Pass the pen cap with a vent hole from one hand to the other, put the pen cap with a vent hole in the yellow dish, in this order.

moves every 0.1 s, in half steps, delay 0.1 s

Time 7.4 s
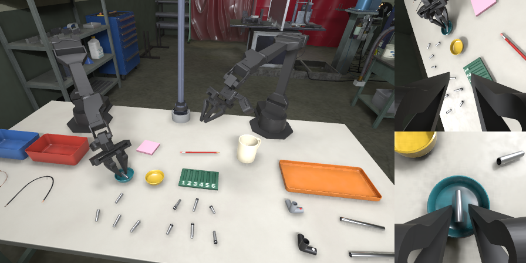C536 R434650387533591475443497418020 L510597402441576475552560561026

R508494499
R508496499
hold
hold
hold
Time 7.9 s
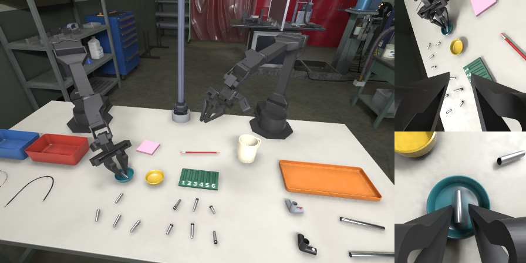C536 R435650387533591474443497418020 L510597402441576475552560561026

R508494501498498498480
hold
hold
hold
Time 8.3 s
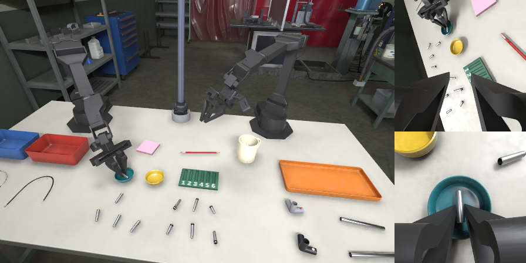C536 R435650387533591474444497417010 L510597402441576475552560561026

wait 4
R506462499491500495500 L481482494
R510430497487500491500 L467486490
R517388494488502481500 L446494484495502507500
R533360488491502471500 L429500480
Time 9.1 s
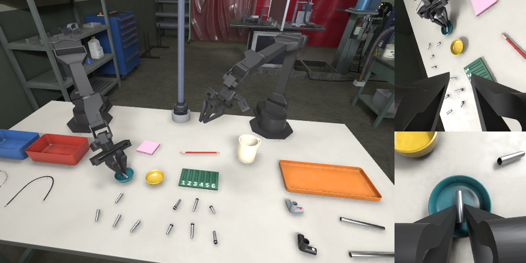C536 R434649388533590473443497418009 L508597402441577475552560560026

R560372497504498465500 L421502475495500509500
R587392500514496464500 L416502473495498509500
R601412505520492463500 L414504474
R610424510522488463500 L414508474495498509500
